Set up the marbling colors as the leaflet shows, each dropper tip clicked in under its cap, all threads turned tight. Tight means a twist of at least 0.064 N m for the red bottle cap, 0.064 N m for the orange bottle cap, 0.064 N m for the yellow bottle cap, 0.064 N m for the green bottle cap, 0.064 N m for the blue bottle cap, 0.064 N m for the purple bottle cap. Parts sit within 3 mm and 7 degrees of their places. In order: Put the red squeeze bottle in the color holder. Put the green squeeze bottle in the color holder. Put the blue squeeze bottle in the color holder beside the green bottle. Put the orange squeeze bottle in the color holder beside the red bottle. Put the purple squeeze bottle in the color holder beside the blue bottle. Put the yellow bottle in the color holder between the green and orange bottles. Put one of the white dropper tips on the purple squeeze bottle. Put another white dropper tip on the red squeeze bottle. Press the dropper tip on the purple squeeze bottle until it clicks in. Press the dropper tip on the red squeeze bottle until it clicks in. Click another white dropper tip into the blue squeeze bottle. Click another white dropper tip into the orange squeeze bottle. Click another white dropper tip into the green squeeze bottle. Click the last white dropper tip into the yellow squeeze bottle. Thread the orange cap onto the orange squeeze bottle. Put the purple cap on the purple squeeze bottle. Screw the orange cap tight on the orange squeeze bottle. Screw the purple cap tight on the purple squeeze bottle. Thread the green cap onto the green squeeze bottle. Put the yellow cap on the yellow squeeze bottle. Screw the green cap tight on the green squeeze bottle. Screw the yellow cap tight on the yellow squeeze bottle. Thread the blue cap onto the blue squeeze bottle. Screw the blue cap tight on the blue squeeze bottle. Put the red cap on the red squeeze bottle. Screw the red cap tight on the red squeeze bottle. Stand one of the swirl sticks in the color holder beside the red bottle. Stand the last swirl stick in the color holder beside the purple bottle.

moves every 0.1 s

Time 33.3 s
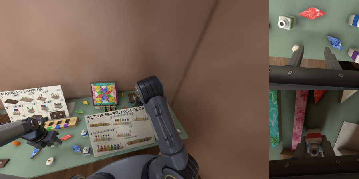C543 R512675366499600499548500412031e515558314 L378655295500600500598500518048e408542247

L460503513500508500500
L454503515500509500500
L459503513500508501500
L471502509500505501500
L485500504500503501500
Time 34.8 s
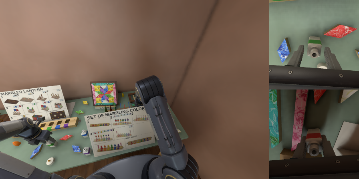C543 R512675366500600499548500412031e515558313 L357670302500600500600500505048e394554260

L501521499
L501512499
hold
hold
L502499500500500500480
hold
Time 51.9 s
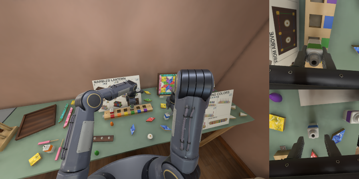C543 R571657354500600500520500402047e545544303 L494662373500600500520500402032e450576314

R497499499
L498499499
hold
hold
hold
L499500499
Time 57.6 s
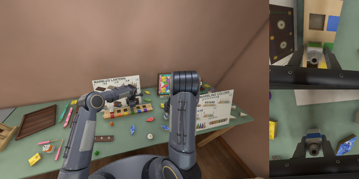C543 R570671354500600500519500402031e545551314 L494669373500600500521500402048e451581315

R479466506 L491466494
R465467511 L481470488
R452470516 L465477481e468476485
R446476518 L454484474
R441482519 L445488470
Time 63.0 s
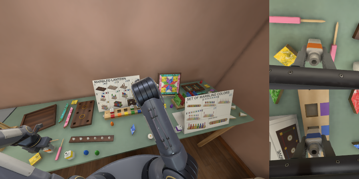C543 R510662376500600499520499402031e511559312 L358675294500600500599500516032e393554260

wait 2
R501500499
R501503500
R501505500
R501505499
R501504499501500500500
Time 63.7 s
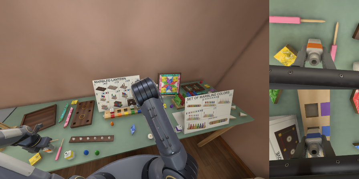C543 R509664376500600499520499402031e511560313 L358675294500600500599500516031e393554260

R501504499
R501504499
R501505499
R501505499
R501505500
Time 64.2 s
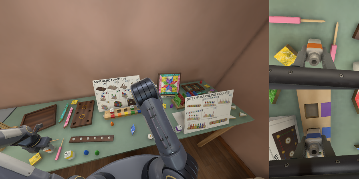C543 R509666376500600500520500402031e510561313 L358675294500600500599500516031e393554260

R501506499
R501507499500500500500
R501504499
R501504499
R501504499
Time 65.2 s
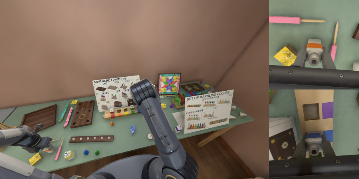C543 R509672376500600500520500402031e509563316 L358675294500600500599500516031e393554260

R501504499
hold
hold
R501500499
R501500499500500500517
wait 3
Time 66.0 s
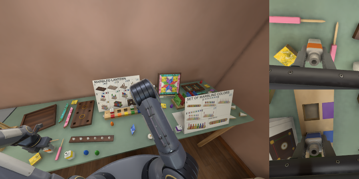C543 R509673376500600500520500402040e509564316 L358675294500600500599500516031e393554260

hold
hold
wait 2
R501486500 L501486499
R502471499500499500500 L501472499
R503459498500494500500 L502465497
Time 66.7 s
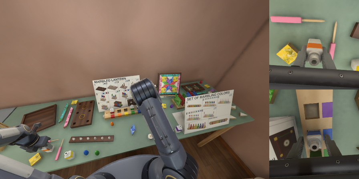C543 R510668376500600500521500402048e510561314 L358669294500600500599500516031e396552257

R506453496500487500500 L504468497500501500500
R510446494500476500500 L513475504500504500500
R514442491500467500500 L526480512500507500500
R518449488499463500500 L541483520500510500500
R522458485499461500500 L552484526500514500500
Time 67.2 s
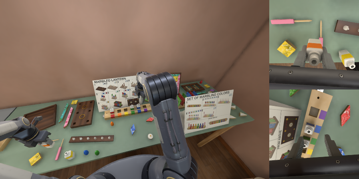C543 R515641373500600500562500421048e523547303 L368657298500600500600500507031e404545252

R526472482499460500500 L558486529500515500500
R530484480500460500500e533485482 L559487530500516500500
R534494477500459500500e533487483 L559488531500516499500
R536501476500459500500 L559489532500516499500
R536507475499460500500 L559490531500515500500e503501515
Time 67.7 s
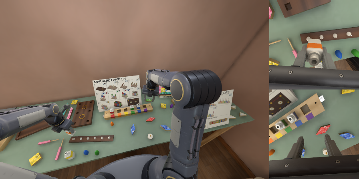C543 R530633363500600500599500483048e541539293 L397650314500600500598500479031e410542255

R538512474499460500500 L559491531500515500500
R540515472500460500500 L559491531501515499500
R539517473500461500500 L558491531501516499500
R540518472500460499500 L558492531500516500500
R541519472500459499500 L559493533500517500500
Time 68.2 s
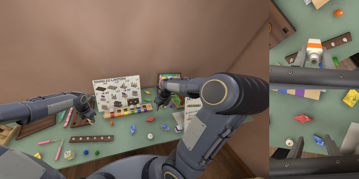C543 R550641349500600500585500553048e559537286 L428646331499600500588500452031e413544268

R541518473500460500500 L557495533500517500500
R541518473500460500500 L556496534501519500500
R541518472500460500500 L556499536501521499500
R541518472500460500500 L555502537500522499500
R540517474500462499500 L549509539500525500500
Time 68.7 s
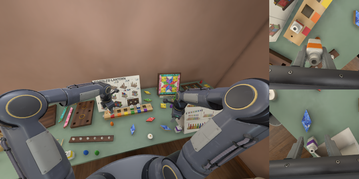C543 R572651335499600500528500596048e568537279 L458645350500600500565500424031e423552289

R537515476500465499500 L540517539501527500500
R530511480500472499500 L522527534501527500500
R520507486500481500500 L502532526501524500500
R509503493500490500500 L490529517501519499500
L486523510501513499500
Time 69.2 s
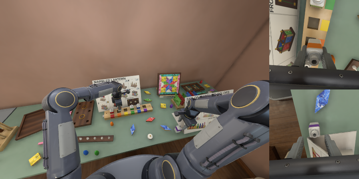C543 R585657326499600500485500599048e571538278 L467658366499600500526500403031e429567306

R499499499 L491512504501506500500
L495504500
hold
L499499498500500500500
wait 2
R499499499 L499500499
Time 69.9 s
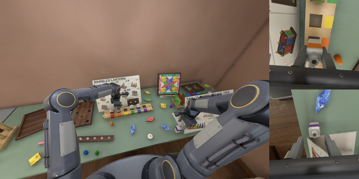C543 R585657326500600500485500599048e571538278 L465662367499600500521500402031e428569307

R498499499 L498500499
hold
L498499498
hold
hold
L500500500
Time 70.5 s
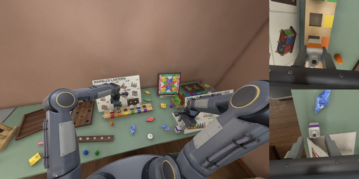C543 R585657326500600500485500599048e571538278 L464662367499600500521500402031e427569307

L500502500
L500504500
L500504500
L499504500
L499504499
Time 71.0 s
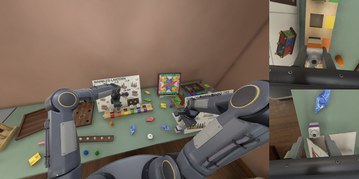C543 R585657326500600500485500599048e571538278 L465664367499600500521500402031e428570308

L499505499
L500505499
L499504499
L499504498
L499505498
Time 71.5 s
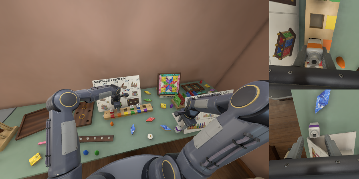C543 R585657326500600500485500599048e571538278 L465666367499600500521500402031e428571308

L499507499
L499505499
L499504499
L499504499
L499504499
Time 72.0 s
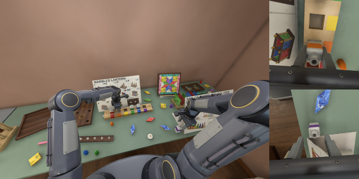C543 R585657326500600500485500599048e571538278 L465669367499600500521500402031e428572309

L499504499
L499505499
L499505499
L499505499
L499504499
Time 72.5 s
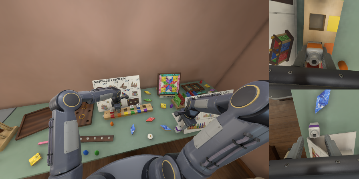C543 R585657326500600500485500599048e571538278 L465672367500600500521500402031e428574310

hold
hold
L499500499
L499500499500500500517
hold
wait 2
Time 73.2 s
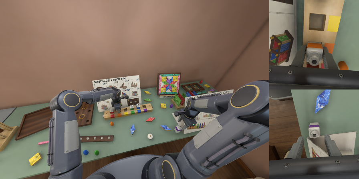C543 R585657326500600500485500599048e571538278 L465673368500600500521500402037e428574310

hold
hold
hold
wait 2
R500511499
R500523499
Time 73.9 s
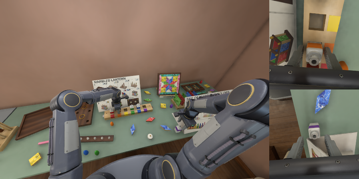C543 R585660326500600500485500599048e571538280 L465673368500600500521500402048e428574310

R499530500 L499499499
R499531500
R499528499
R500521498
R500512499
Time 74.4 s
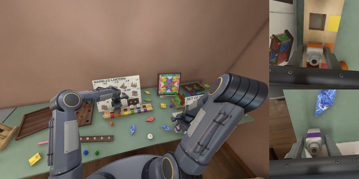C543 R585674326500600500485500599048e572544295 L464673367500600500521500402048e428574310

R500504499
hold
R499499499500500500480
hold
hold
hold
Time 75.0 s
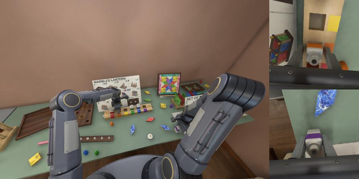C543 R585675326500600500485500599032e572545296 L464673367500600500521500402048e428574310

hold
R499499499500500499494
hold
hold
hold
hold
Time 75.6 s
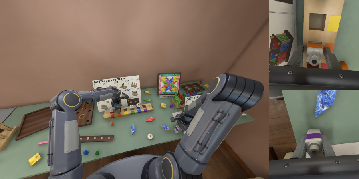C543 R585675326500600500485500599031e571545297 L464673367500600500521500402048e428574310

R498487499e495494490 L500487499
R494475500e492488479 L499473498
R481468504e490485474 L495461494
R468469508e490487475 L490459489
R457470512e490490479 L484465483500498500500
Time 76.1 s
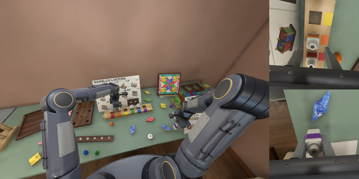C543 R578664329501600500485500599031e568539287 L463659365500600500521501402048e426566304

R451471515e491493485 L478474476500493500500
R450474521500499501500e489496496 L469483466500484500500
R452478528 L463490457500476500500
R454483535500498501500 L459495451500470500500
R459490540500498500500 L459499451499467500500
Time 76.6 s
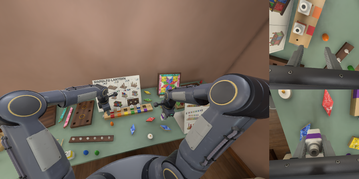C543 R555652340500600500484500599031e561538286 L449651350499600501546501411048e417552286

R461498545500498500500 L459501450499465500500
R463505546501498500500 L459503450500464500500
R464511546 L459504449500464500500
R467515544501499501500 L460504450500464499500
R470519541 L461504451500465499500
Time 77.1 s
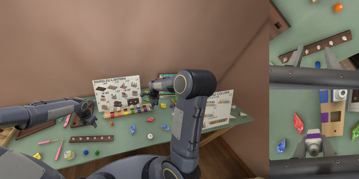C543 R534654366501600499480501598031e546546307 L425652321500600501593500463048e413542262

R474520536501499500500e475525533 L461504450499465500500
R480516528e479522525 L460504449499465500500
R486511519e486516517 L460503449499466500500
R494505509 L463503451500469500500
L467502456500474501500
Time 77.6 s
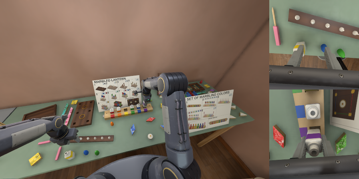C543 R524662379501600499479501598031e538555318 L406654298500600500598499519048e414538242

R501500500 L475501465499481500500
L483500476499488500500
L491500487499494501500
L498500495500498501500
L500499499
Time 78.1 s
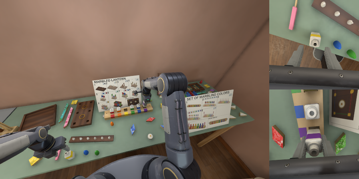C543 R524662379501600500479500598031e537556319 L396655285500600500590500544048e417538237

hold
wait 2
R501499499 L501500500
R502499499 L502500500
hold
hold
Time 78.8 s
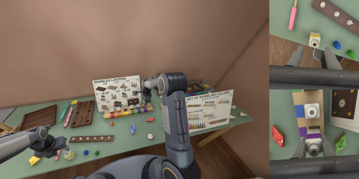C543 R524662379501600500479500598031e538556319 L396655285500600500590500544048e416538237

hold
L501512499500502500500
L502525499500505500500
L502533499
L501533499500502500500
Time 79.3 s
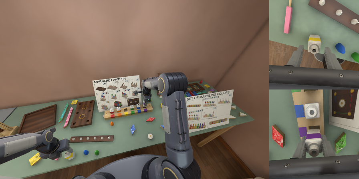C543 R524662379501600500479500598031e538556319 L397666285500600500592500540048e412540245

L501530499500501500500
L500524499
L501513499
L501505499
hold
L501499499500500500480
